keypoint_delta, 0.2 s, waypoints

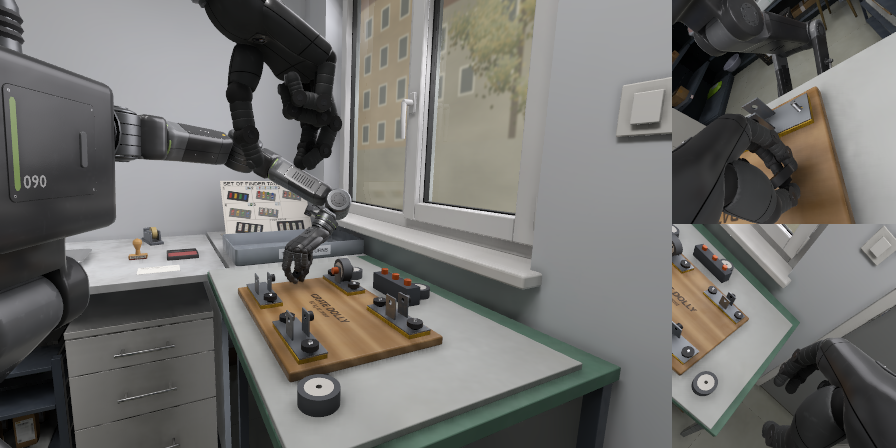R -52 -12 345, 0 100 0, 81 0 58, 37, tips 15 21 124, 24 72 125, 6 73 125, -10 40 66, -22 39 59. L -95 282 890, -6 100 -6, 75 9 65, 10, tips 15 -35 123, 24 -60 124, 6 -59 125, -10 -41 61, -21 -40 55. Base. Camera 335, 0 15 99, 100 -2 0

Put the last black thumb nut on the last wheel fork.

R500500500503500503495500498t500500500i501499500m500499500r500500500l500500500 L506506501496500495503500501t500500500m500500500r500500501l501500500 B500500500
